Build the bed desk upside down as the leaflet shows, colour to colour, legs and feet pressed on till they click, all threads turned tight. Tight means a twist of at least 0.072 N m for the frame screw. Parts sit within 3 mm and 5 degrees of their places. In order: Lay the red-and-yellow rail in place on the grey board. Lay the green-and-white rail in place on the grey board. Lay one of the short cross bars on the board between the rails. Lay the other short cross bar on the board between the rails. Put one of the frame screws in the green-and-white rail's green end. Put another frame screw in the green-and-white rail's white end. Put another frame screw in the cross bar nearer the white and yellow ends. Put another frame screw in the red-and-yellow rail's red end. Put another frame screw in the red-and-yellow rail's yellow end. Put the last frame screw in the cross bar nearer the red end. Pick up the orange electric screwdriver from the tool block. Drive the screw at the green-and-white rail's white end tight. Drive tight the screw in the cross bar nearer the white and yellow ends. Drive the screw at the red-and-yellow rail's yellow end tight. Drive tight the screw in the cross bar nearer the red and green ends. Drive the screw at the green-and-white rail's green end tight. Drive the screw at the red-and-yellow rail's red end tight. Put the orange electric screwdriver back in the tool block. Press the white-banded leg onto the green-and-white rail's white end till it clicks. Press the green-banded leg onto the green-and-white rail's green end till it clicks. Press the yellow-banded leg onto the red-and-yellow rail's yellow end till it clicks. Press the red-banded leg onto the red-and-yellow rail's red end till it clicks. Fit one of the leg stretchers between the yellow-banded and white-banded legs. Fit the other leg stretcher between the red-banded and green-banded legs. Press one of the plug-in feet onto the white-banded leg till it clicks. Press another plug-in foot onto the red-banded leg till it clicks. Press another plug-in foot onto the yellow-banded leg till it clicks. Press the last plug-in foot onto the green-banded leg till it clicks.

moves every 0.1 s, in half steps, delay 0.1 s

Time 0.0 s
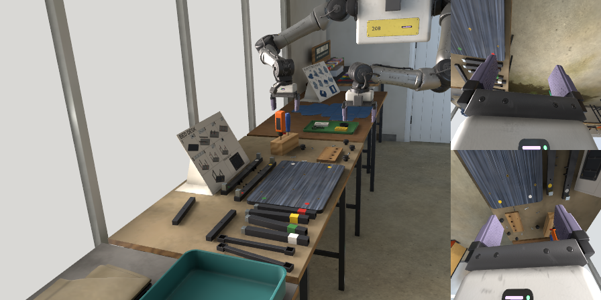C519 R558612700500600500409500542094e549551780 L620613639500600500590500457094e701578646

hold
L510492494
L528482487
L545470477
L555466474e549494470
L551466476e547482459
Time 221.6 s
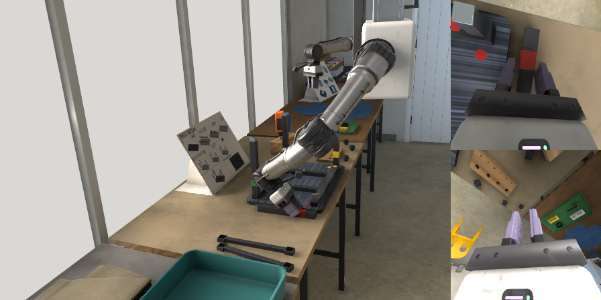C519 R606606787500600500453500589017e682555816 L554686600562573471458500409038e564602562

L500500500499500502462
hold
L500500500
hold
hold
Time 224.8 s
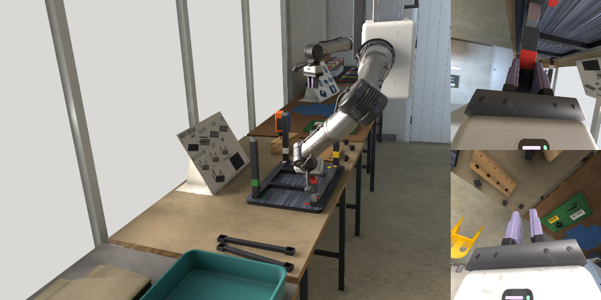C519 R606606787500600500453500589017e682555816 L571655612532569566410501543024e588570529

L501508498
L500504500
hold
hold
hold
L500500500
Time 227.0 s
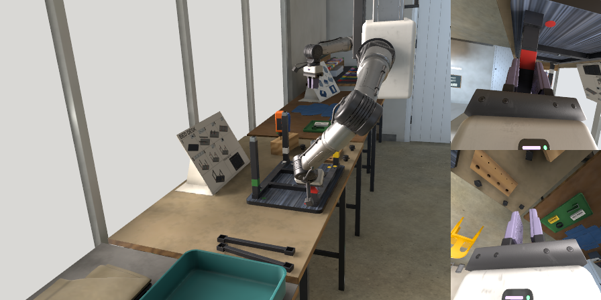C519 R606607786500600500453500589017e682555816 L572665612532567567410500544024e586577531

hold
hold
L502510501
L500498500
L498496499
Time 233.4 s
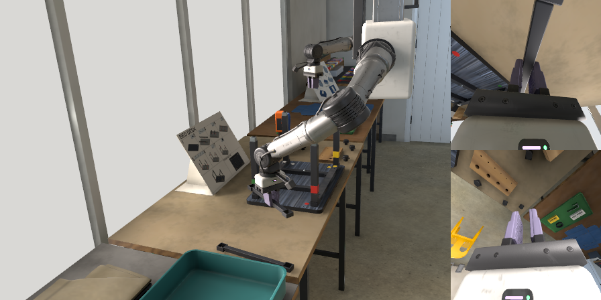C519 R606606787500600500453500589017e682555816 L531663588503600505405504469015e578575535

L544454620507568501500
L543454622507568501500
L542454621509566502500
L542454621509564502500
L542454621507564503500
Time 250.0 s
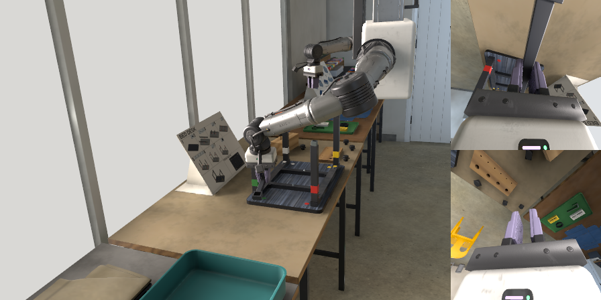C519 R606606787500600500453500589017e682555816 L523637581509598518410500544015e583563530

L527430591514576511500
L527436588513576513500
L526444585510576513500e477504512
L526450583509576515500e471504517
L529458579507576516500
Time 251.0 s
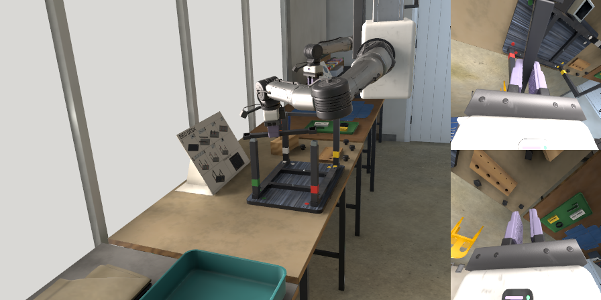C519 R606606787500600500453500589017e682555816 L538615622508598516525482595015e568568540

L514512534499536507500
L508522519499520504500
L504524508499510502500
L502518501
L500510500
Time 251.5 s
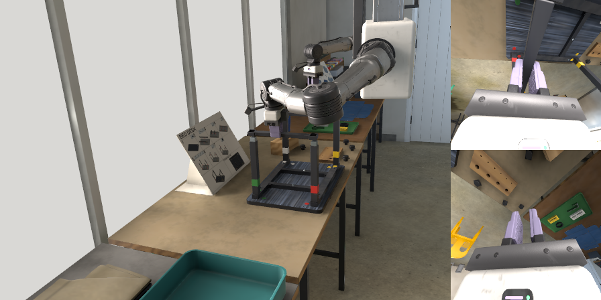C519 R606606787500600500453500589017e682555816 L540619627507599514543484589015e565572544

hold
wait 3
L500502500
L498506499
L500506500
L500504500
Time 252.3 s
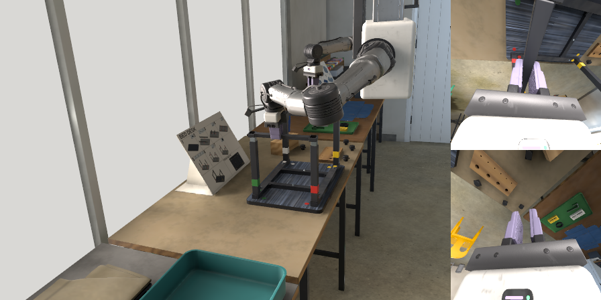C519 R606606787500600500453500589017e682555816 L540621627507599514543484589015e565572544

L503504500
L504504498
L507504498
L508504496
L506504502
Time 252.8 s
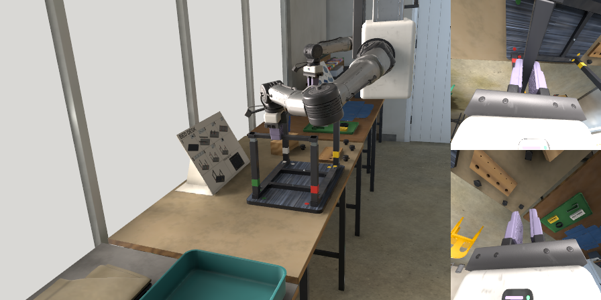C519 R606606787500600500453500589017e682555816 L540621627507599514543485589015e565572543

L501502506
L501502506
L500504503499500502500
L500504500492500504500
L500504500484500507500e482500516
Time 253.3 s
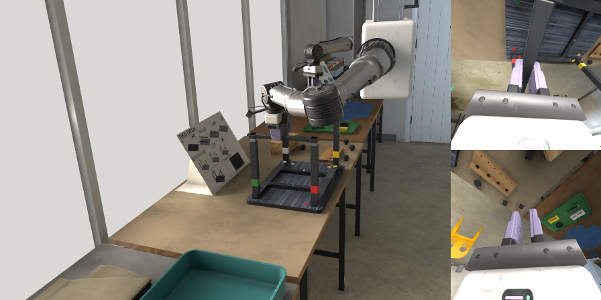C519 R606606786500600500453500589017e682555816 L541622627506599513543486589015e564573545

L498506499480500509500
L498506499482500509500
L500504500
L500500500496500502500
hold
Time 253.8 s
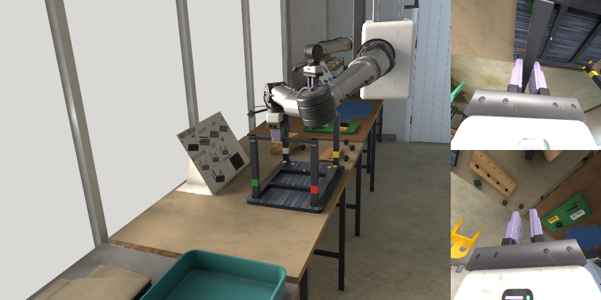C519 R606606787500600500453500589017e682555816 L541623627500600500544500590015e561574548

hold
L500500500
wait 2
L500508500
L500514500
L500512500
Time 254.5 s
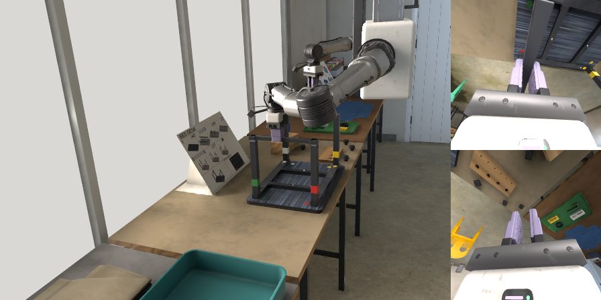C519 R606606787500600500453500589017e682555816 L540624627500600500544500590015e561574548

hold
hold
L500502500500500500515
hold
hold
L500502500
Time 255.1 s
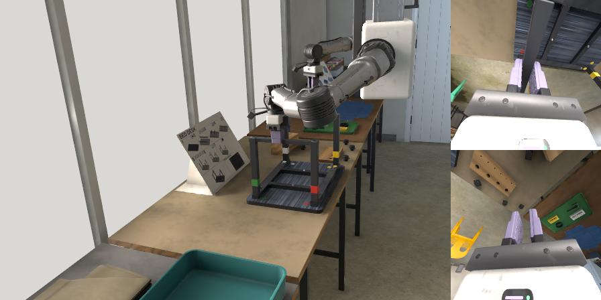C519 R606607787500600500453500589017e682555816 L540625627500600500544500590026e561575548

hold
hold
hold
R493526502499502502526 L500478500
R485556503499506502500 L498454499
R476584504497508503500 L487430497
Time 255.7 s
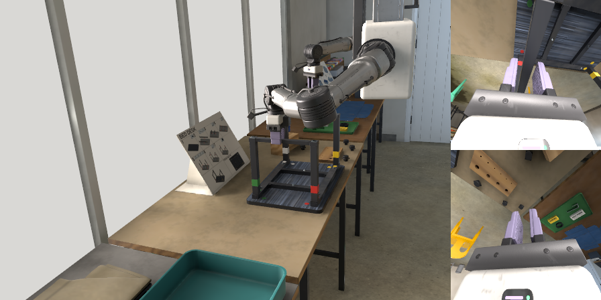C519 R605610787499600500454500589017e681556817 L541623627500600500544500590030e561573548

R472600503497510507500 L478420495
R473612501497512510500 L475418496
R476616498498512512500 L479424494
R475618496497512513500 L484438495
R474618494496512515500 L488456496
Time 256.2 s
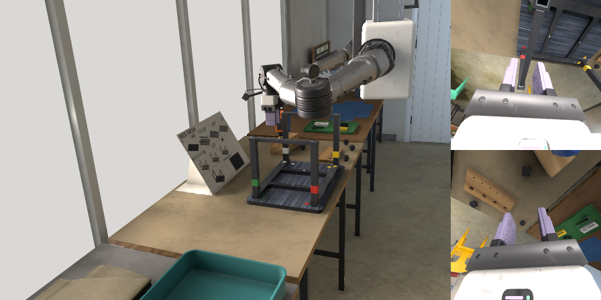C519 R598637787492600498463499593043e674567817 L536603626500600500544500590030e559566548

R477618494496512515500 L496478499502500501500
R478614495496512515500
R481598495496510512500
R483580496497508510500e478542490
R486558499498506509500e482526493
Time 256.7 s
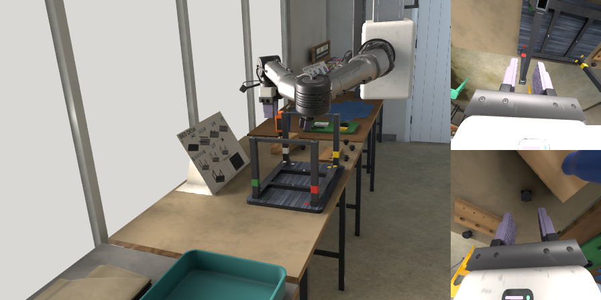C519 R593665786481598495473500596043e667581814 L535599626500600500544500590030e559565548

R492540501498504506500 L500500500
R494524501499504504500
R497516500
R497508500
hold
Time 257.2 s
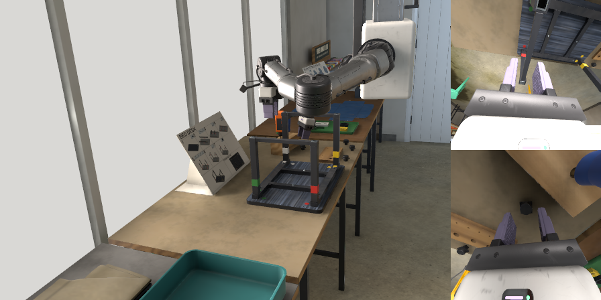C519 R591674786476597494476500597043e665584813 L535599626500600500544500590030e559565548

hold
hold
hold
R494522498500498500500
R488544496
R488552493
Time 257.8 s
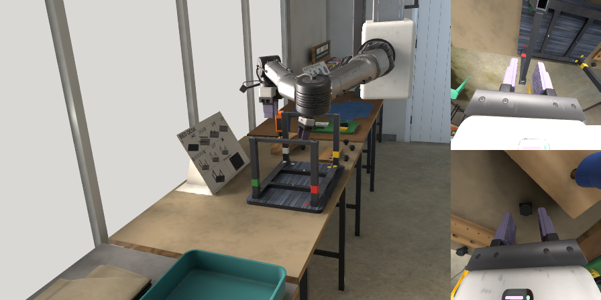C519 R590677785476597494475500597043e663587812 L535599626500600501544500590030e559565548

R488542496
R496526499
hold
R500500500
R500498500500500500460
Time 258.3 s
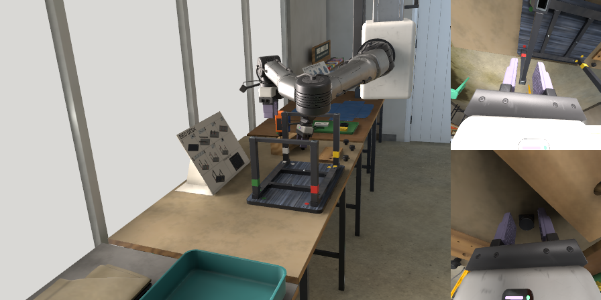C519 R588684785476597494475500597043e661591811 L535599626500600501544500590030e559565548

R497500500500500500460
R500500500500500500460
R500500500500500500460
hold
hold
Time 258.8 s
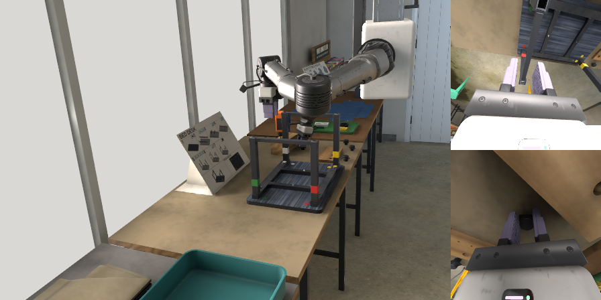C519 R588684785476597494475500597025e661591811 L535599626500600501544500590030e559565548

hold
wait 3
R498466490500496500500
R495432478500490500500
R487408456501478498500
R480404435503470497500
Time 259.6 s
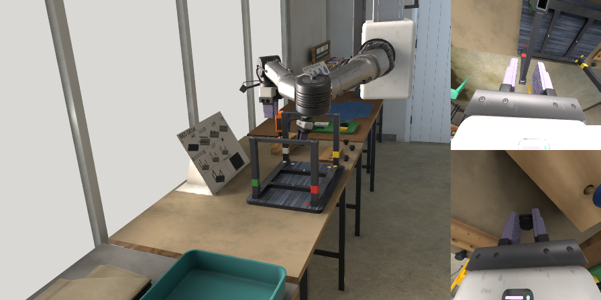C519 R587673780477597493468499595024e662587812 L535599626500600501544500590030e559565548

R473398425503464497500
R468396425500462497500
R464396430497460495500
R461396430497460495500
R461396430495460496500e433484497
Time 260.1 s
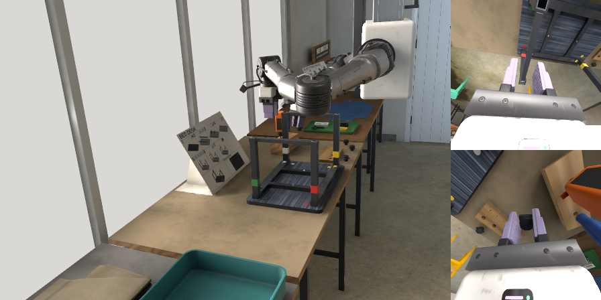C519 R579646761484598486438501578024e652583813 L535599626500600500544500590030e559565548

R462396429494460498500
R462396429494462498500
R461396427496462499500
R458402425497462500500
R456412421497462503500
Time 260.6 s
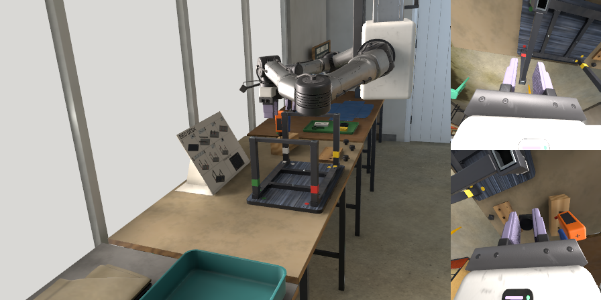C519 R569619743491597478415504552024e631579810 L535599626499600500544500590030e559565548

R454436420501466506500
R458464425502470507500
R469494447501480506500
R482516468500488503500
R493524487
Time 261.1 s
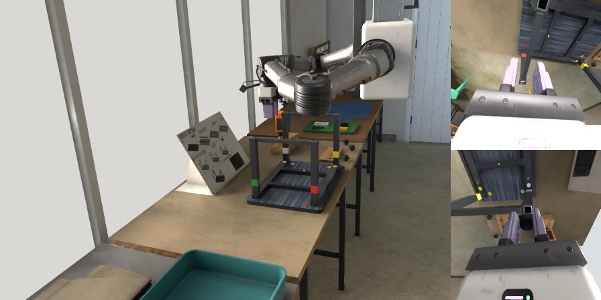C519 R560611727493597477405500532024e613579801 L535599626499600500544500590030e559565548

R498520496
hold
hold
R500500500
hold
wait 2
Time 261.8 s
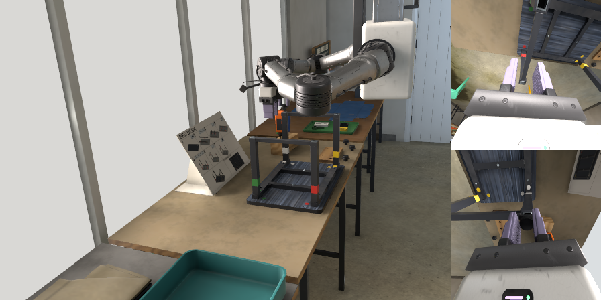C519 R560614726493597477405500531024e613581800 L535599626500600501544500590030e559565548

hold
R500504500
R500506500
R500510500
R500510500
R500512500
R500510500
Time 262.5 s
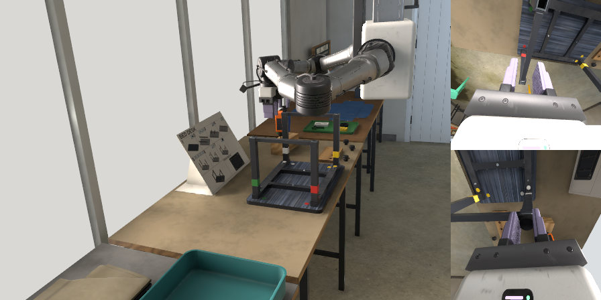C519 R560616726493597477405500531024e614582800 L535599626500600501544500590030e559565548

hold
R500502500
hold
hold
R500508500
R500518500
